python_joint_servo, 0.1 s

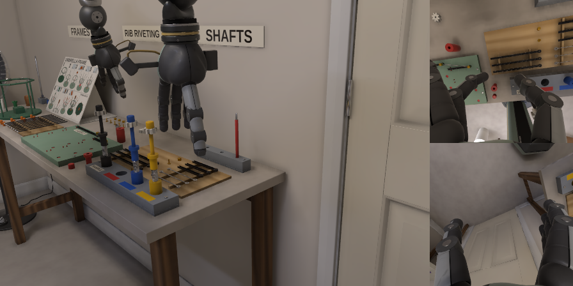R joints -39 133 22 112 -54 21 52, 483 -372 274, 0 0 -100, 0 100 0, 126, tips 0 -75 145, 23 74 147, 0 74 147, -23 74 147. L joints 121 51 -131 133 -69 -11 -95, 444 286 237, 23 11 -97, 17 -98 -8, 42, tips 0 31 145, 23 -101 131, 0 -29 146, -23 -100 131. Torso joints 834. Base. Camera 325 -989 465, 30 90 -32, 94 -33 -4
right.servo_j([-0.679, 2.326, 0.384, 1.955, -0.949, 0.363, 0.903])
right.gripper.move(0.126)
right.move_thumb(0.000, -0.075, 0.145)
right.move_index(0.023, 0.074, 0.147)
right.move_middle(0.000, 0.074, 0.147)
right.move_ring(-0.023, 0.074, 0.147)
left.servo_j([2.118, 0.897, -2.286, 2.324, -1.206, -0.190, -1.658])
left.gripper.move(0.042)
left.move_thumb(0.000, 0.031, 0.145)
left.move_index(0.023, -0.101, 0.131)
left.move_middle(0.000, -0.029, 0.146)
left.move_ring(-0.023, -0.100, 0.131)
torso.move(0.834)
base.move(0.000, 0.000, 0.000)

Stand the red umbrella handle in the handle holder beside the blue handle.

right.servo_j([-0.681, 2.327, 0.384, 1.954, -0.949, 0.362, 0.904])
left.servo_j([2.069, 1.087, -2.265, 2.252, -1.239, -0.202, -1.928])
left.move_thumb(0.000, 0.030, 0.145)
left.move_index(0.023, -0.103, 0.128)
left.move_ring(-0.023, -0.104, 0.128)
